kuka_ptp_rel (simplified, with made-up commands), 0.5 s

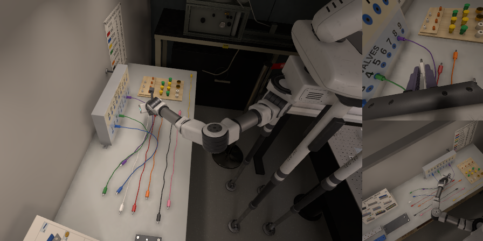R joints -46 91 107 94 72 31 26, 845 -136 900, 33 -62 -71, -88 -48 0, 15. Torso joints 689. Base. Camera 645 717 1760, 0 -67 -74, -99 -9 9

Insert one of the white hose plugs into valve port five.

PTP_REL {A1 4.74, A2 13.16, A3 8.58, A4 5.55, A5 33.61, A6 -8.60, A7 -58.35}
GRIP(0.0)
